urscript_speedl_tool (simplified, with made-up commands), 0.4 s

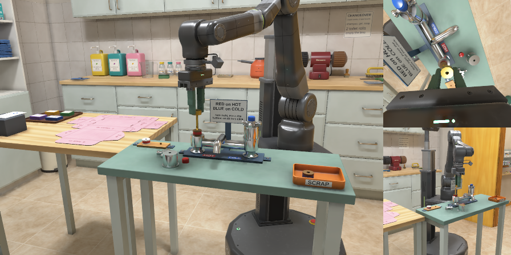R 10 203 923, 0 100 0, -65 0 -76, 29. Camera 1175, -1 27 96, 100 3 0

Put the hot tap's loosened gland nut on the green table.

speedl(in_tool([0.092, 0.109, 0.134, 0.00, -0.01, 1.97]), a=5)
rq_move(211)
